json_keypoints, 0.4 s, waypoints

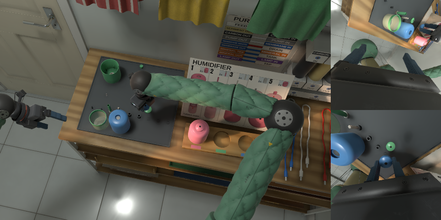R 690 -76 123, 0 0 -100, 70 -71 0, 34. L 604 278 217, -1 -58 -82, 0 -82 58, 104. Base. Camera 147 -117 1330, 39 -3 -92, -8 -100 0
{"right": {"points": [690.3, -75.3, 243.1, 671.7, -56.4, 123.0, 709.3, -94.6, 123.1]}, "left": {"points": [605.0, 347.0, 314.8, 604.2, 226.9, 252.8, 604.5, 328.4, 181.0]}, "base": [0.0, 0.0, 0.000]}

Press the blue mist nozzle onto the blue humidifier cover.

{"right": {"points": [658.8, 15.1, 276.2, 643.5, 30.8, 156.2, 674.3, -0.6, 156.2]}, "left": {"points": [605.4, 346.4, 314.8, 604.6, 226.4, 252.7, 604.8, 327.9, 180.9]}}
